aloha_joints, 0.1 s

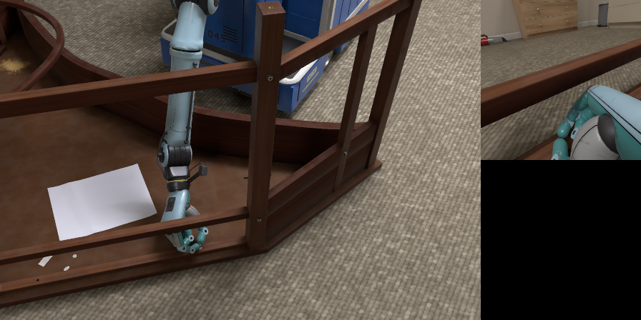R joints -15 105 26 23 -40 -30 75, 972 315 49, 2 64 -77, 100 -3 0, 0, tips 20 44 128, 22 66 131, 7 52 88, -12 48 79, -26 46 70. Camera 1666 824 1287, -60 -34 -72, -51 86 2
[-0.258, 1.830, 0.457, 0.409, -0.694, -0.529, 1.302, 0.00, 0.020, 0.044, 0.128, 0.022, 0.066, 0.131, 0.007, 0.052, 0.088, -0.012, 0.048, 0.079, -0.026, 0.046, 0.070]

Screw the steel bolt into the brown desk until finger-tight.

[-0.261, 1.828, 0.464, 0.406, -0.678, -0.527, 1.294, 0.00, 0.021, 0.046, 0.126, 0.023, 0.062, 0.128, 0.007, 0.052, 0.088, -0.012, 0.048, 0.078, -0.026, 0.046, 0.070]
